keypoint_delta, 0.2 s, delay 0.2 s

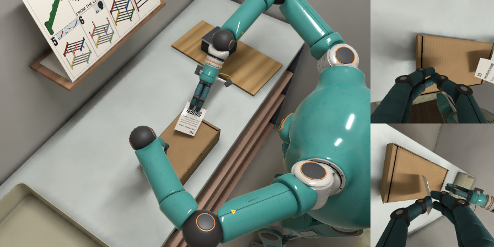R 36 988 754, -38 72 -58, -9 -65 -75, 0, tips 0 -8 145, 12 4 146, -12 6 145. L -79 1065 592, 15 95 27, 55 -30 78, 0, tips 0 5 145, 12 -3 146, -12 -3 146. Base. Camera 1195, 0 82 57, 100 0 0

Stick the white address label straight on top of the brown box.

R481518468493485485485481492t500510495i500494497m500493497 L500500500t500499500i500501500m500501500
